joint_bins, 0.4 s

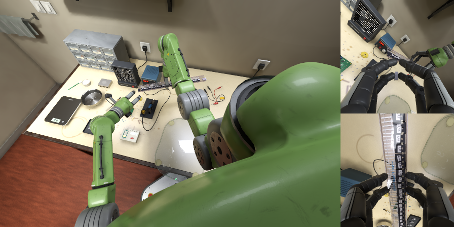R joints 14 11 65 28 132 132 -41, 574 -325 220, 0 0 -100, -93 37 0, 37, tips 17 -27 145, 18 26 145, -18 27 146, -18 -27 146. L joints -20 -32 71 60 56 -51 107, 556 -105 267, 58 -71 -39, -31 -64 71, 2, tips 18 11 144, 18 -8 145, -18 -12 147, -18 9 147. Torso joints 777. Head -32 60. Camera 89 -36 846, 42 -26 -87, -52 -85 0

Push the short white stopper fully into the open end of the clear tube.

128 126 130 129 128 129 128 45 128 128 128 128 128 128 128 128 128 128 128 128 137 207 99 72 136 128 121 0 128 100 108 128 165 96 128 163 95 128 93 95 128 128 128
